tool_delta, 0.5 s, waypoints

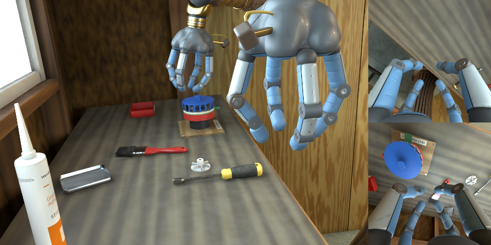R -12 250 1102, -23 97 -2, -42 -12 -90, 42, tips 0 -31 179, 31 0 179, 0 31 178, -31 0 179. L 134 184 477, 0 100 0, -100 0 -7, 56, tips 0 38 179, 38 0 179, 0 -38 179, -38 0 179. Base. Camera 1383, -3 32 95, 100 9 0

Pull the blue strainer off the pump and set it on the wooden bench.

R494396507517521530501t500500500i500500500m500500500r500500500 L499500500500500500501t500500500i500500500m500500500r500500500 B500500500
